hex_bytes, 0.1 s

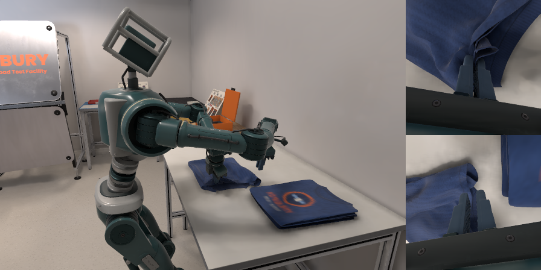R 253 467 1081, -8 97 24, 28 25 -93, 11. L 56 540 1095, 1 90 43, 48 38 -79, 4. Base. Camera 581, 0 28 96, 100 1 0

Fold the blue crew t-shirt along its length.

80080D823826804800B5E800800800800800800FFF800800800
